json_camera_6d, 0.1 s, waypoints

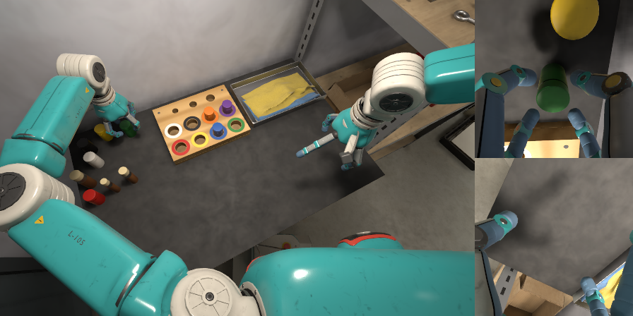R 235 -27 537, -4 40 92, -28 -88 37, 92, tips 0 -53 123, 96 0 108, 0 52 123, -96 0 109. L -337 -102 676, -3 40 92, -93 -35 12, 48, tips 0 31 124, 31 0 123, 0 -31 123, -31 0 123. Base. Camera 642, 4 -40 -91
{"right": {"position": [0.235, -0.027, 0.537], "rotation": [-0.959, 0.244, -0.147, -0.282, -0.884, 0.373], "gripper": 0.092, "thumb": [0.000, -0.053, 0.123], "index": [0.096, 0.000, 0.108], "middle": [0.000, 0.052, 0.123], "ring": [-0.096, 0.000, 0.109]}, "left": {"position": [-0.337, -0.102, 0.676], "rotation": [-0.369, 0.850, -0.377, -0.929, -0.348, 0.124], "gripper": 0.048, "thumb": [0.000, 0.031, 0.124], "index": [0.031, 0.000, 0.123], "middle": [0.000, -0.031, 0.123], "ring": [-0.031, 0.000, 0.123]}, "base": [0.000, 0.000, 0.000]}

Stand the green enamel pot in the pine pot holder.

{"right": {"position": [0.235, -0.026, 0.537], "rotation": [-0.959, 0.244, -0.147, -0.282, -0.884, 0.373], "gripper": 0.091, "thumb": [0.000, -0.053, 0.123], "index": [0.096, 0.000, 0.109], "middle": [0.000, 0.053, 0.123], "ring": [-0.096, 0.000, 0.109]}, "left": {"position": [-0.337, -0.100, 0.680], "rotation": [-0.362, 0.849, -0.385, -0.932, -0.342, 0.121], "gripper": 0.048, "thumb": [0.000, 0.031, 0.124], "index": [0.032, 0.000, 0.123], "middle": [0.000, -0.030, 0.123], "ring": [-0.031, 0.000, 0.123]}, "base": [0.001, 0.000, 0.000]}
